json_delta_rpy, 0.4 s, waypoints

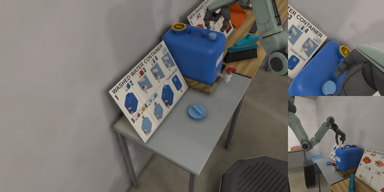R 581 -54 341, -1 -1 -100, 94 34 -1, 27, tips 19 24 149, 20 88 150, 8 53 89, -13 48 80. Camera -21 787 935, 59 -38 -71, -62 -77 -10

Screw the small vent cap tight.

{"arm": {"position": {"x": -4.2, "y": 3.5, "z": -0.1}, "rotation": {"roll": 16.7, "pitch": 7.1, "yaw": -15.4}, "thumb": {"thumb_x": 0.0, "thumb_y": 0.1, "thumb_z": 0.0}, "index": {"index_x": 0.0, "index_y": -0.2, "index_z": 0.0}, "middle": {"middle_x": 0.0, "middle_y": -0.7, "middle_z": -0.4}}}
